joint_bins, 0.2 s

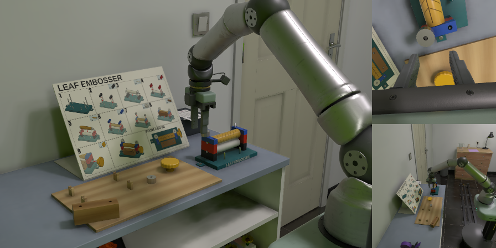R joints 4 45 -12 76 10 60 84, 650 -124 123, 0 0 -100, -98 20 0, 45. Torso joints 501. Base. Camera -312 778 576, 71 -63 -32, -66 -75 0

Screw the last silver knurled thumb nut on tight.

118 121 141 142 118 120 94 104 128 128 128 128
